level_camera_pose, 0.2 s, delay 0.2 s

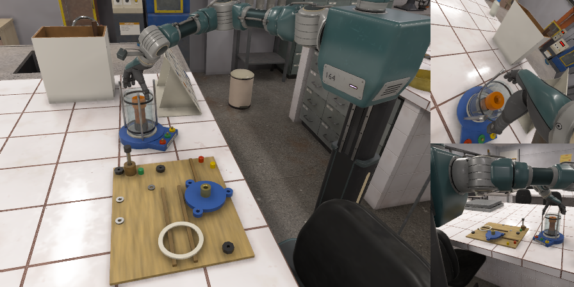R -258 452 1001, -2 100 0, -69 -1 72, 96, tips 15 -19 119, 21 112 120, 4 113 121, -13 113 118, -28 110 98. Base. Camera 644, 2 55 84, 100 -4 0
R436613500498600500431499572096t500500500i500500500m500500500r500500500l500500500 B500500500

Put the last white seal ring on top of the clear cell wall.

R435610500498600500431499572096l500502499
